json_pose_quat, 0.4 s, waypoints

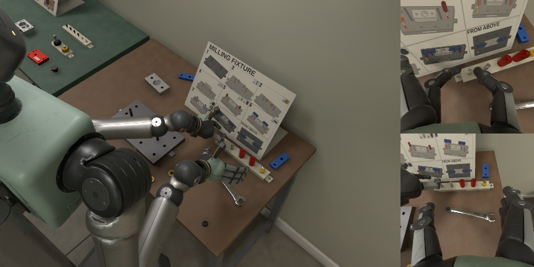R 450 -294 168, 75 -14 -65, -18 -98 0, 126, tips 0 -75 145, 23 74 147, 0 74 147, -23 74 147. L 609 -190 86, 62 -34 -71, -54 -84 -7, 23, tips 0 21 145, 23 -102 129, 0 -20 147, -23 -103 129. Base. Camera -111 -540 1158, 50 31 -81, 52 -85 0
{"right": {"position": [0.450, -0.294, 0.168], "rotation": [0.040, 0.904, -0.084, 0.418], "gripper": 0.126, "thumb": [0.000, -0.075, 0.145], "index": [0.023, 0.074, 0.147], "middle": [0.000, 0.074, 0.147], "ring": [-0.023, 0.074, 0.147]}, "left": {"position": [0.609, -0.190, 0.086], "rotation": [0.078, 0.882, -0.275, 0.373], "gripper": 0.023, "thumb": [0.000, 0.021, 0.145], "index": [0.023, -0.102, 0.129], "middle": [0.000, -0.020, 0.147], "ring": [-0.023, -0.103, 0.129]}, "base": [0.000, 0.000, 0.000]}

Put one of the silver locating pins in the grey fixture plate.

{"right": {"position": [0.450, -0.295, 0.168]}, "left": {"position": [0.610, -0.197, 0.044], "rotation": [0.063, 0.887, -0.273, 0.367], "gripper": 0.024, "thumb": [0.000, 0.022, 0.145], "index": [0.023, -0.103, 0.130], "ring": [-0.023, -0.103, 0.130]}}
